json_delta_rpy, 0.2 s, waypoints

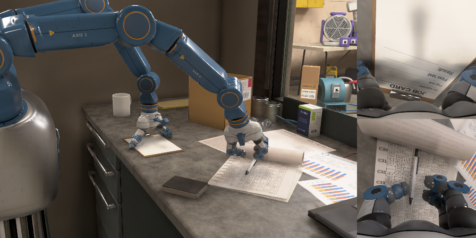R 708 -229 59, 44 12 -89, 71 -65 26, 22, tips 0 -23 108, 15 21 110, -15 21 110. L 522 124 5, 2 1 -100, -90 -45 -2, 115, tips 0 92 100, 15 -91 102, -15 -90 103. Camera 65 -1131 464, 40 88 -27, 91 -41 1

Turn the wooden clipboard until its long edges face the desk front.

{"right": {"position": {"x": 0.4, "y": -0.1, "z": -0.3}, "rotation": {"roll": -0.3, "pitch": -0.1, "yaw": 0.7}, "grip": 0.18, "thumb": {"thumb_x": 0.0, "thumb_y": -0.1, "thumb_z": -0.1}, "index": {"index_x": 0.0, "index_y": -0.3, "index_z": -0.1}, "middle": {"middle_x": 0.0, "middle_y": -0.3, "middle_z": -0.1}}, "left": {"position": {"x": -0.7, "y": -0.3, "z": 7.7}, "rotation": {"roll": 0.0, "pitch": 0.0, "yaw": 0.1}, "thumb": {"thumb_x": 0.0, "thumb_y": 0.4, "thumb_z": -0.4}, "index": {"index_x": 0.0, "index_y": 11.5, "index_z": 9.5}, "middle": {"middle_x": -1.0, "middle_y": -1.0, "middle_z": -1.0}}}
